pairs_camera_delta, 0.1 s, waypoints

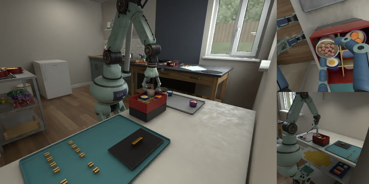R 82 -22 901, -1 91 41, 6 41 -91, 106, tips 0 -111 126, 32 18 148, -30 18 147. Base. Camera 1194, 0 -94 -33

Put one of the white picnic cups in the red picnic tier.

position x=+0 y=+17 z=+6 rotation rx=-0.3 ry=+0.0 rz=-0.3 grip=-14 thumb thumb_x=+0 thumb_y=-1 thumb_z=+0 index index_x=-9 index_y=-2 index_z=-2 middle middle_x=+10 middle_y=-1 middle_z=-2 | base forward=+0 left=+1 turn_left=+0.0
